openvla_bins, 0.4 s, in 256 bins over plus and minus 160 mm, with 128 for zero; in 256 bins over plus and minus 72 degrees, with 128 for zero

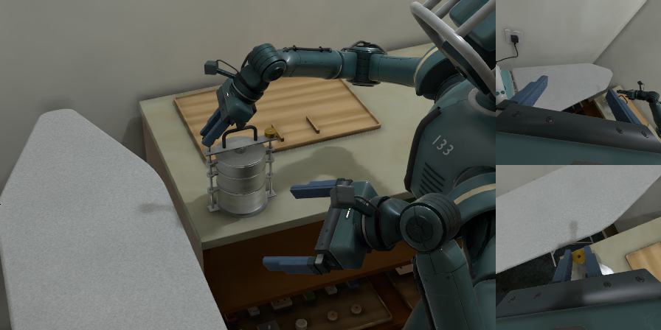R -85 -60 1738, -59 69 41, -15 -60 79, 23. L 54 84 1128, -80 7 59, 33 -77 54, 110. Base. Camera 1199, -2 -80 -60

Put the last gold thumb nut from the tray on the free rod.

128 134 133 128 128 128 1 128 128 128 128 128 128 255 128 128 128
